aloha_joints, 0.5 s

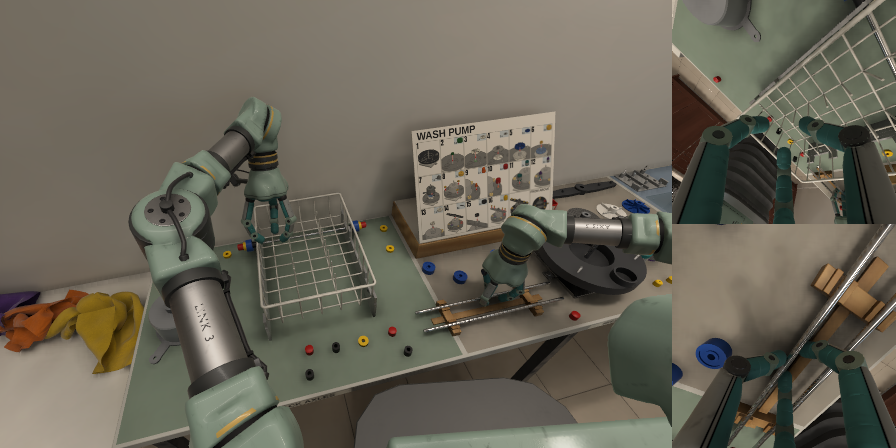R joints 93 45 -107 107 -119 89 26, 476 -229 882, 0 0 -100, -98 -18 0, 23, tips 0 -5 145, 23 15 147, -22 14 147. L joints 106 32 -103 57 -126 146 -33, 546 298 1072, -35 0 -94, 94 -1 -35, 40, tips 0 28 147, 24 -14 147, -24 -14 147. Torso joints 366. Base. Camera 42 176 1571, 72 -3 -69, -6 -100 -2
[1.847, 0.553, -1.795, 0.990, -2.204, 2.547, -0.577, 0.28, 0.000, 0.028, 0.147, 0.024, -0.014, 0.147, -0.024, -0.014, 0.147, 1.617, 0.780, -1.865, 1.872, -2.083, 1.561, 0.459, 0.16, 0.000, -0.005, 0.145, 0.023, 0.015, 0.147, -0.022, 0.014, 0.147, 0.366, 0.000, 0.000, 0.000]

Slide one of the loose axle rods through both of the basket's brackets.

[1.847, 0.554, -1.795, 0.991, -2.205, 2.547, -0.577, 0.29, 0.000, 0.028, 0.147, 0.024, -0.014, 0.147, -0.024, -0.014, 0.147, 1.635, 0.769, -1.857, 1.884, -2.075, 1.581, 0.470, 0.06, 0.000, 0.000, 0.142, 0.023, 0.013, 0.146, -0.023, 0.013, 0.146, 0.366, 0.000, 0.000, 0.000]
